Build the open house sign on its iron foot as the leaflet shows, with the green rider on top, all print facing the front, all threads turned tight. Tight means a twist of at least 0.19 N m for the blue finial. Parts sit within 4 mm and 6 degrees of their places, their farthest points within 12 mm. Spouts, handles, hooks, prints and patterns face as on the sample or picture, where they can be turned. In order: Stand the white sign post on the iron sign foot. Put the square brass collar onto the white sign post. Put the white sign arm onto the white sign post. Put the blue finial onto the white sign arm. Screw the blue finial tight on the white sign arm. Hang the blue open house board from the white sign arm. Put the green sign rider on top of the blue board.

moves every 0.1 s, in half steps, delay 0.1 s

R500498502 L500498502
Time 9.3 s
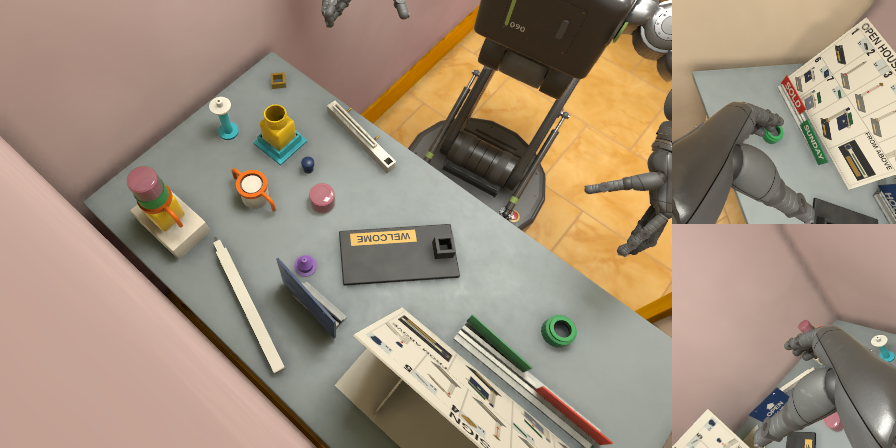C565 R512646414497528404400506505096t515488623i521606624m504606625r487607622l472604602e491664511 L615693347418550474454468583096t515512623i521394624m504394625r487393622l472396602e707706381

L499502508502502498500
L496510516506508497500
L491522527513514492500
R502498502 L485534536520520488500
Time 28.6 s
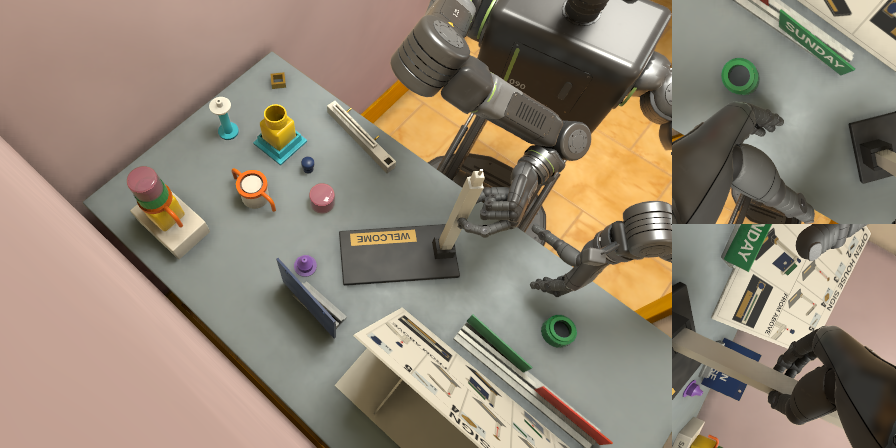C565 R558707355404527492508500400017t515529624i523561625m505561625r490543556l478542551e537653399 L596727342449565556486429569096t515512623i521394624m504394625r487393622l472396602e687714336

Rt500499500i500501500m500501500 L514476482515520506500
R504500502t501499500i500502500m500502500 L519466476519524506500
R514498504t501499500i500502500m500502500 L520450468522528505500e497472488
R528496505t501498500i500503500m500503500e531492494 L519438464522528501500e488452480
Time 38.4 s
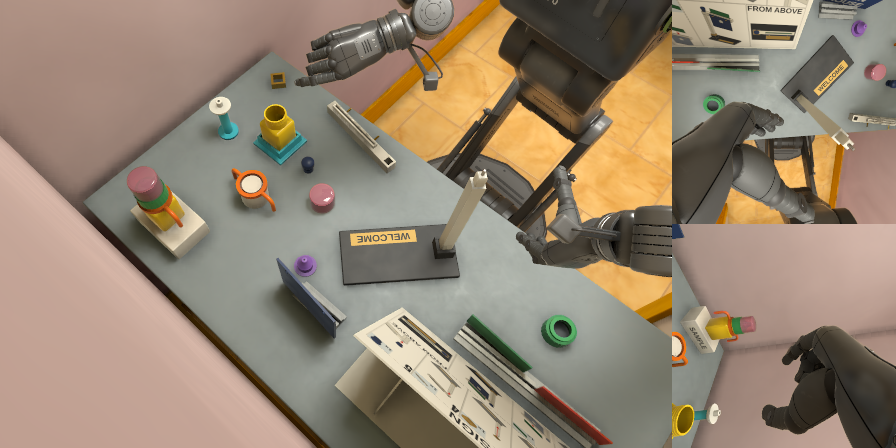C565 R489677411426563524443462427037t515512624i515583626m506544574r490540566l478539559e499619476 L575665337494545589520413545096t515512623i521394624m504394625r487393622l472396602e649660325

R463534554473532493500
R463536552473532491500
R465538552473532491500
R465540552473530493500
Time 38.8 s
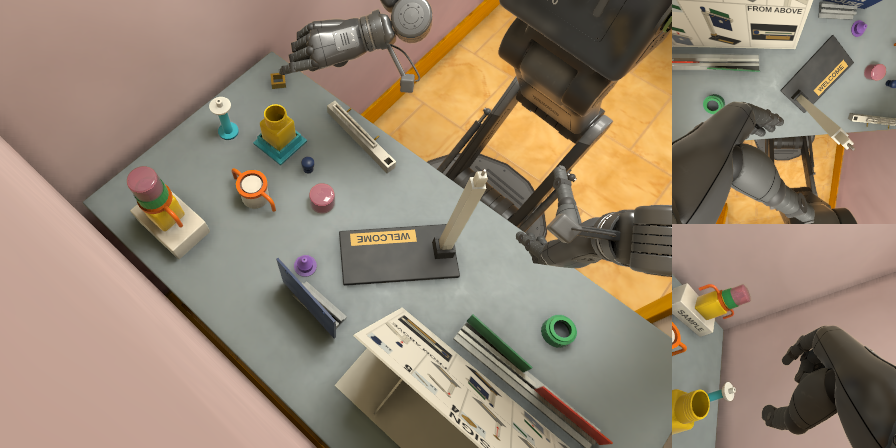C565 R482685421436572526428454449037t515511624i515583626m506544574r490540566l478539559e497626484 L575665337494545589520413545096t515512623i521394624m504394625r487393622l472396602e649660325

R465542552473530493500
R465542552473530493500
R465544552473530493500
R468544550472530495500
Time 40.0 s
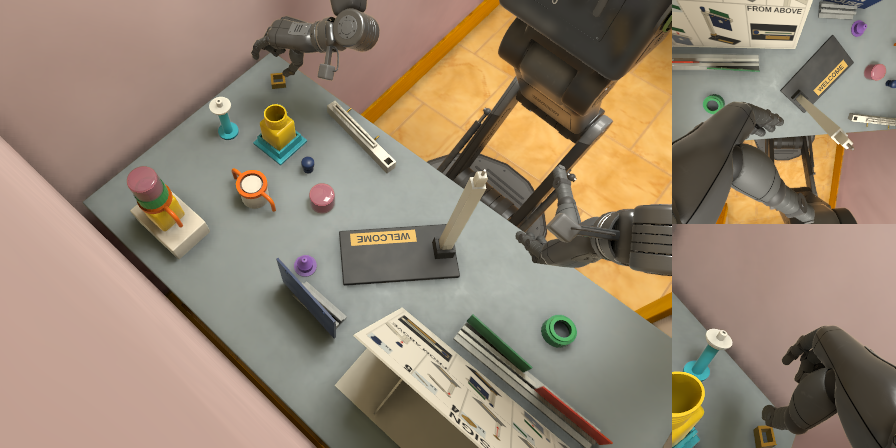C565 R465712449457590512415456529037t515511624i515583626m506544574r490540566l478539559e497645506 L575665338494545589519413545096t515512623i521394624m504394625r487393622l472396602e649660325

R497534540473532507500
R502532536473532507500
R504528535475532509500
R506526533475532509500
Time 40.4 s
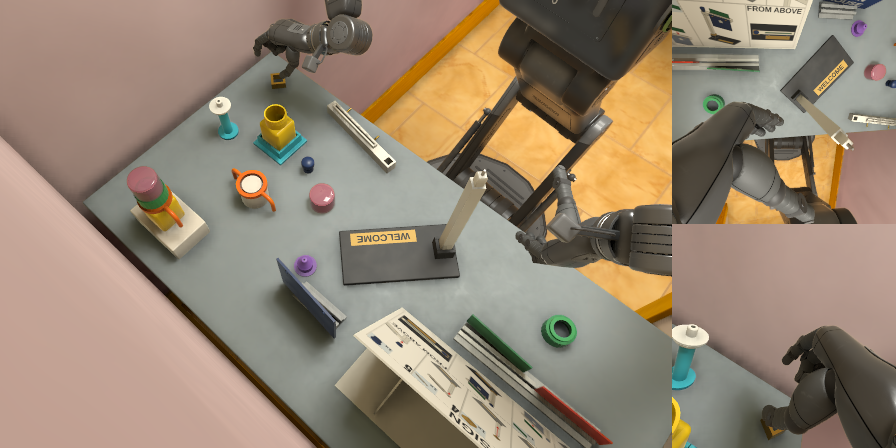C565 R463719456456590505426460554037t515511624i515583626m506544574r490540566l478539559e498650509 L575665338494545589519413545096t515512623i521394624m504394625r487393622l472396602e649660325

R508522529476532511500
R513520528476532511500
R517520526476532511500
R517520524476534511500
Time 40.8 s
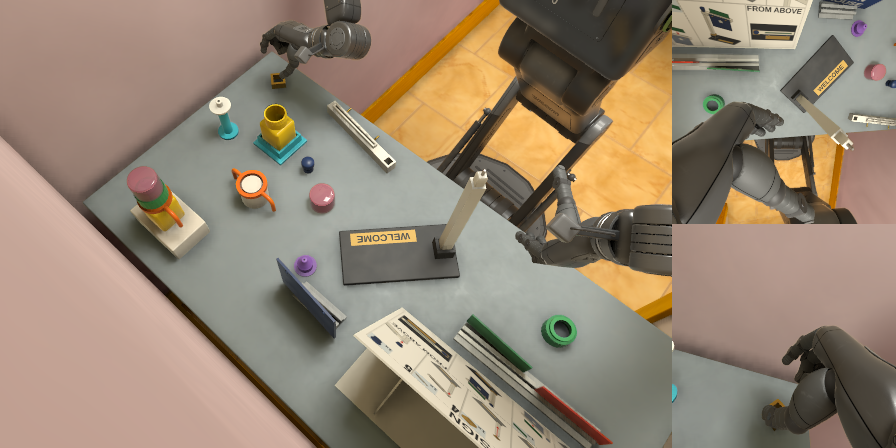C565 R464724462450587500443467575037t515511624i515583626m506544574r490540566l478539559e499654510 L575665337494545589519413545096t515512623i521394624m504394625r487393622l472396602e649660325

R517518522476534511500e499506494
R518518520476532511500e497502490
R520516519476532511500e499506492
R518518516476532511500e500512496
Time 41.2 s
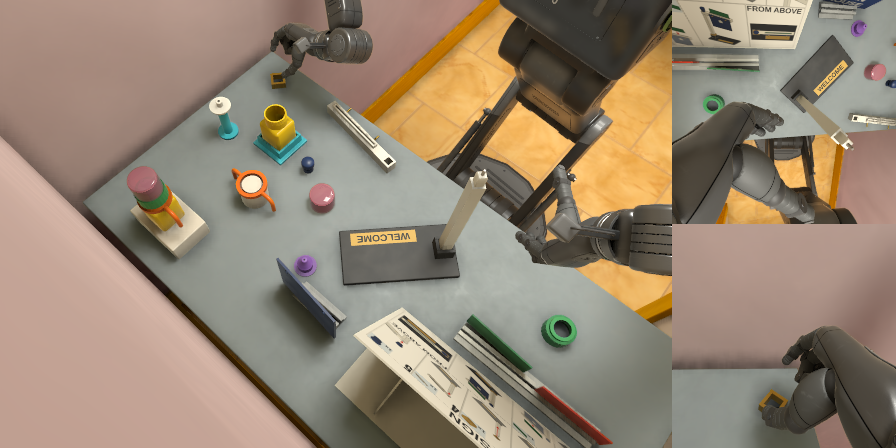C565 R467728466444583499463477590037t515511624i515583626m506544574r490540566l478539559e499656510 L575665338494545589519413545096t515512623i521394624m504394625r487393622l472396602e649660325

R516518514474532511500e499506492
R513520512477530509500e499504494
R507520507479526506500e500506498
R503518504483518504500e502508500
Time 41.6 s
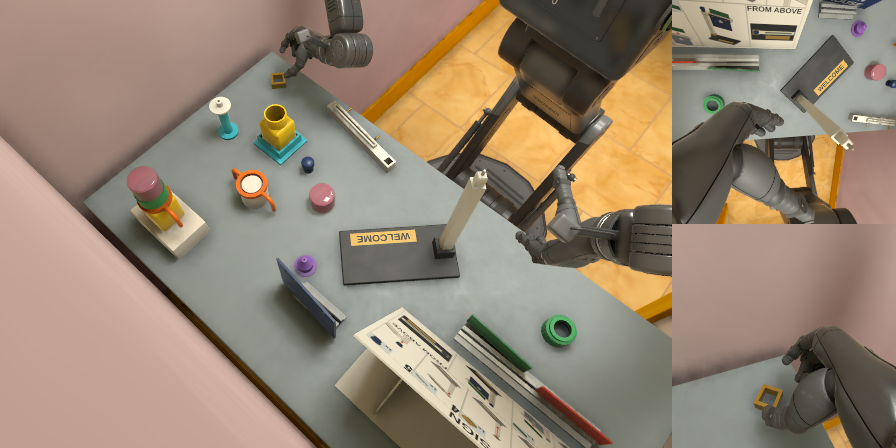C565 R470732469437578498487492599037t515511624i515583626m506544574r490540566l478539559e499658508 L575665337494545589519413545096t515512623i521394624m504394625r487393622l472396602e649660325

R500514502486512502500
R500508502
R500502502496504500500
hold
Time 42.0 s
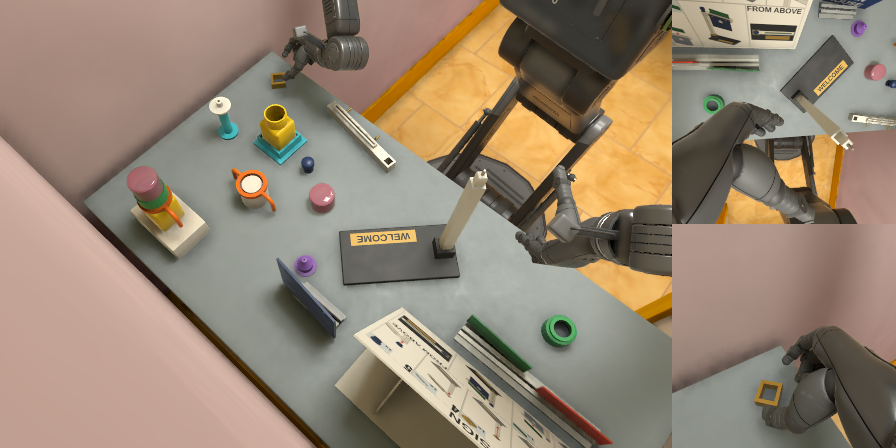C565 R470735470436577497495500600037t515511624i515583626m506544574r490540566l478539559e499659509 L575665337494545589519413545096t515512623i521394624m504394625r487393622l472396602e649660325

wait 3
R502498500
hold
hold
R502500500500498500500t500502500
R496514501500496500500t500504500i500498500
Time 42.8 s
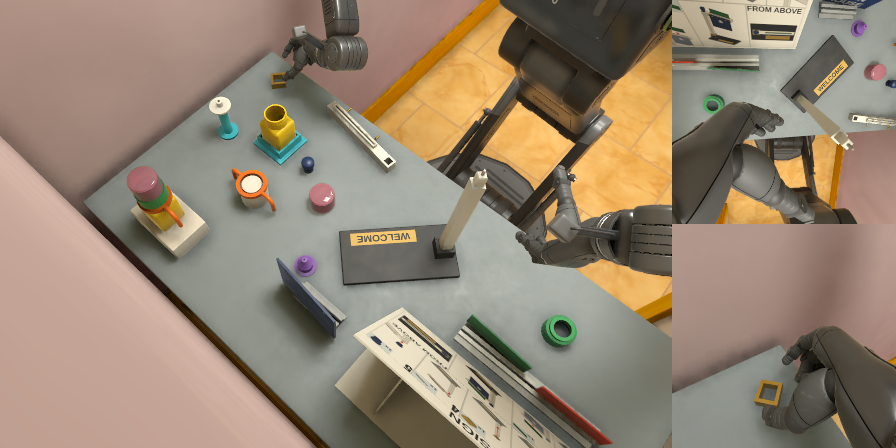C565 R470735470436577497496500600037t515511624i515583626m506544574r490540566l478539559e499659509 L575665337494545589519413545096t515512623i521394624m504394625r487393622l472396602e649660325

R488530503500494500500t500511499i500490499m500500499r500500498l500501499
R481546504500490500500t500502500i500499500m500500501r500500499l500501500
R479550504500488500500t500509499i500491499m500500499r500500499l501500499
R484542502t500495500i500503500m500500501r500500501l501500501
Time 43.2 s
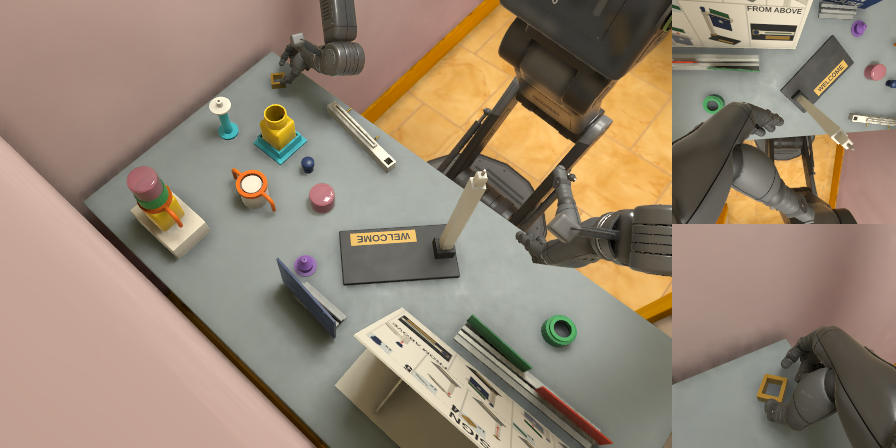C565 R467742470436577494491500600028t515518624i515578625m506544574r490540565l478539559e499661508 L575665337494545589519413545096t515512623i521394624m504394625r487393622l472396602e649660325

R490526503500494500500
R496510501t500494501l500500501
hold
hold
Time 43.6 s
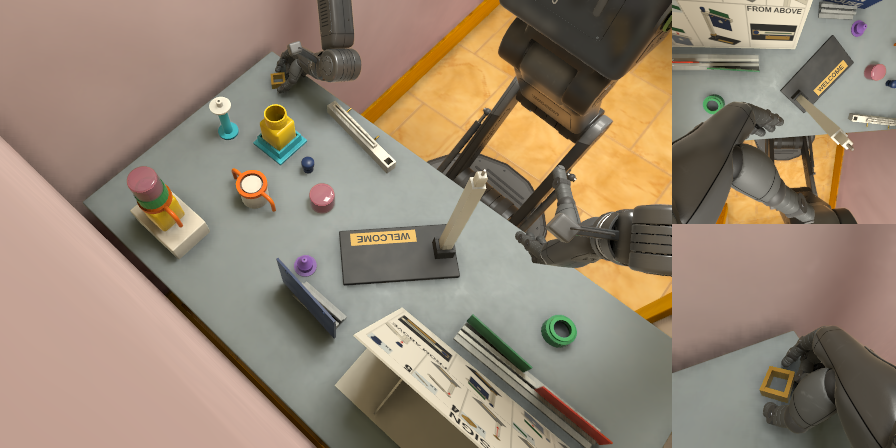C565 R465747470437577492487500599033t515514624i515580625m506544575r490540566l479539560e500663506 L575665338494545589520413545096t515512623i521394624m504394625r487393622l472396602e649660325

Rt500504500i500498500
Rt500507500i500495500
hold
Rt500505500i500496500
Rt500504500i500496500
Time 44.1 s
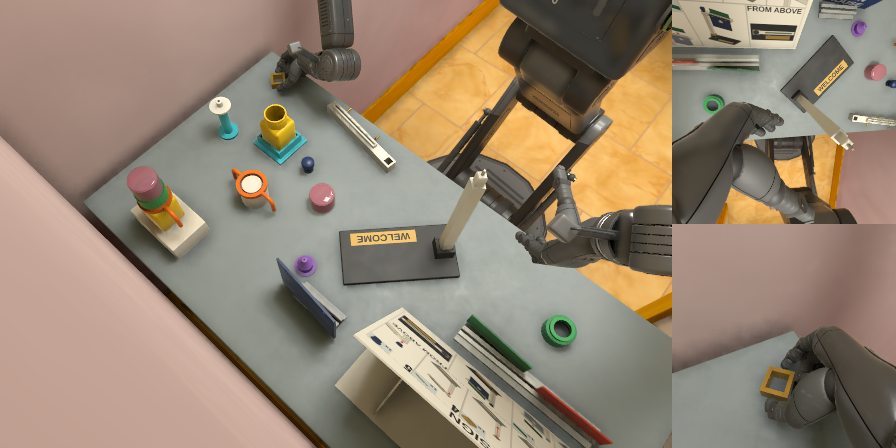C565 R465747470437577492487500599024t515520624i515575625m506544575r490540566l479539560e500663507 L575665337494545589519413545096t515512623i521394624m504394625r487393622l472396602e649660325

Rt500504500i500496500
Rt500504500i500496500
Rt500504500i500496500
Rt500501500i500499500
Rt500505499i500495499m500500499r500500499l500500499
Rt500510497i501490498m500500497r500500497l500500497
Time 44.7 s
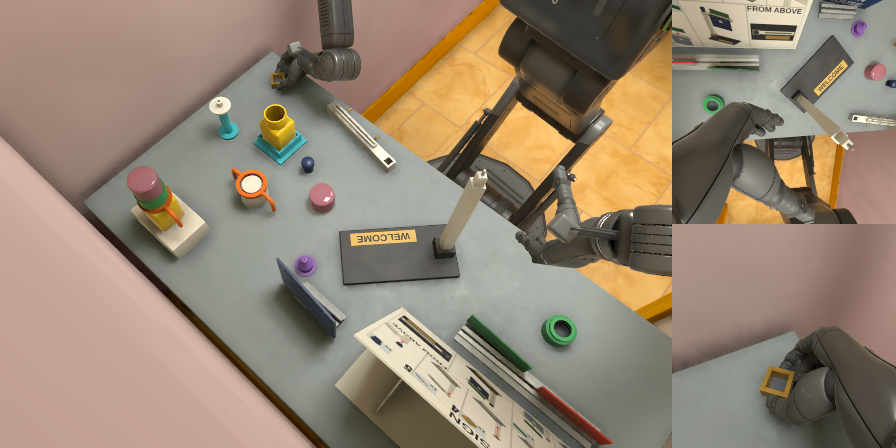C565 R465747470437577492487500599019t515524625i515572625m506544575r490540566l479539560e500663507 L575665337494545589519413545096t515512623i521394624m504394625r487393622l472396602e649660325

Rt500513496i501488497l501500497
Rt501512497m500500497r500500497
Rt501512497i501487497m500500497r500500497l501501497
Rm500500497
